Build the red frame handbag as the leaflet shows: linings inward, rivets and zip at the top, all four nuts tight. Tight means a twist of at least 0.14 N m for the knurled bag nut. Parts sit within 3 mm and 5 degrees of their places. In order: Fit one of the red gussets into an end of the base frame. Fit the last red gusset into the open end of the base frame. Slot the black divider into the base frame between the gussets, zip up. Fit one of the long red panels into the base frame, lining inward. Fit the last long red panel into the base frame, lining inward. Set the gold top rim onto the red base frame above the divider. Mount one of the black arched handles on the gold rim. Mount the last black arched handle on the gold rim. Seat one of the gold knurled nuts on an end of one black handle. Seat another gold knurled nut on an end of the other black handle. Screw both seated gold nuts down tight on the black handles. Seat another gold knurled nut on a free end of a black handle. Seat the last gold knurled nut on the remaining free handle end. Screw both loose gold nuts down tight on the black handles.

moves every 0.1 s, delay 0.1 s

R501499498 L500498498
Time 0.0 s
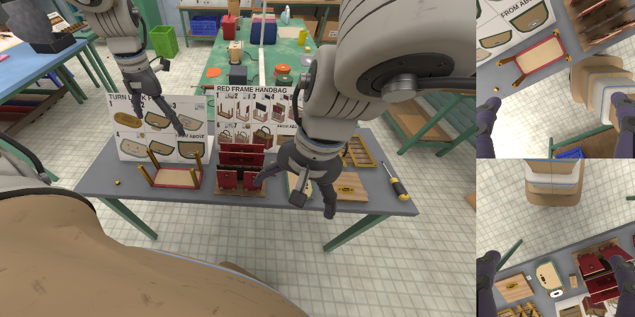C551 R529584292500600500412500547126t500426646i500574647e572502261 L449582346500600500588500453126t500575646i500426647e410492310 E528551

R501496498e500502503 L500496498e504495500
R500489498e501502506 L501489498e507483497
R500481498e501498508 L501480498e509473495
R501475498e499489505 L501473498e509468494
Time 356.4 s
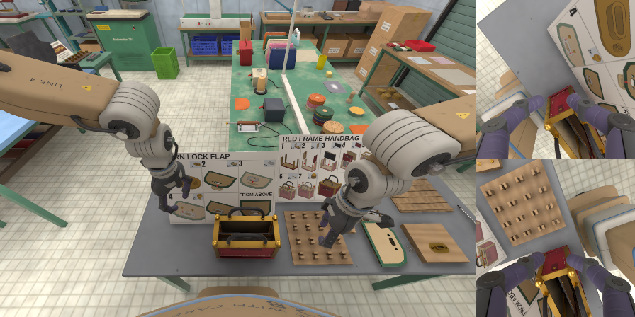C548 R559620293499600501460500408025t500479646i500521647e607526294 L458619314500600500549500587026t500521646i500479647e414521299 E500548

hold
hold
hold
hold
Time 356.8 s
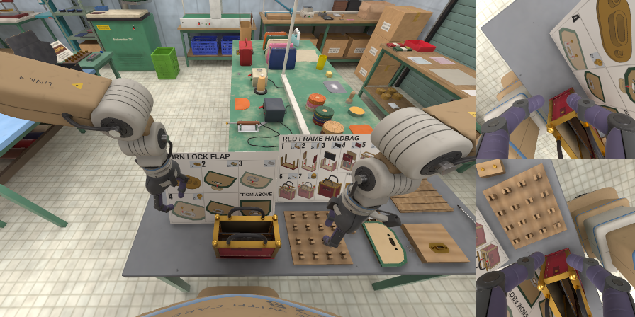C548 R560620293500600500460500408025t500479646i500521647e607526293 L457619314499600500549500587026t500521646i500479647e414521299 E500548

hold
hold
hold
hold
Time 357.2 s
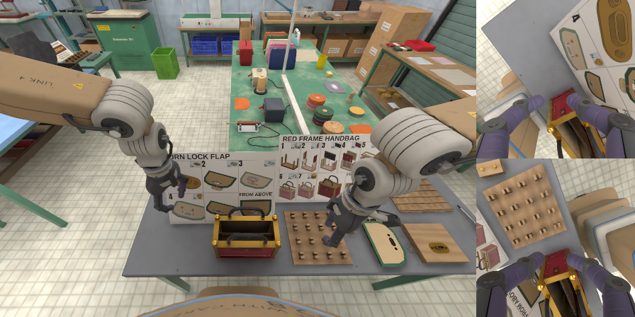C548 R560620293500600500460500408025t500479646i500521647e607526293 L457619314499600500549500587026t500521646i500479647e414521299 E500548

hold
hold
hold
hold
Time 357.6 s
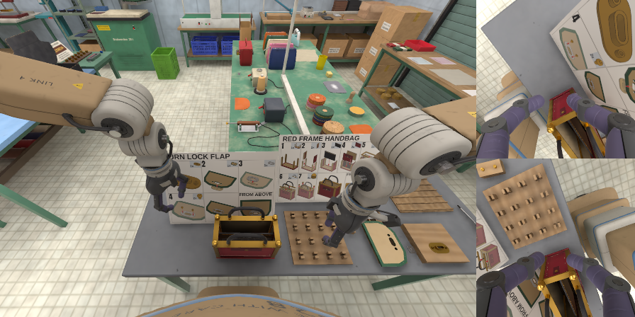C548 R560620293500600500460500408025t500479646i500521647e607526293 L457619314499600500549500587026t500521646i500479647e414521299 E500548

done
